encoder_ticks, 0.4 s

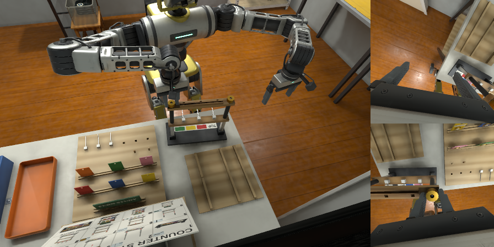R joints 120 44 -103 126 112 -85 82, 326 -139 271, 0 0 -100, -6 -100 0, 32. L joints 90 57 -77 101 -87 103 -136, 444 278 253, 0 0 -100, 0 -100 0, 110. Torso joints 437. Base. Camera 824 -310 898, -51 24 -83, 39 92 3
3411,2551,874,3479,3322,1085,2976,32,3075,2694,1172,3196,1055,3219,506,110,437,0,0,2048

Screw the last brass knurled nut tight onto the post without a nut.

3352,2559,941,3478,3300,1042,2418,32,3077,2693,1173,3195,1056,3221,506,110,436,0,0,2048
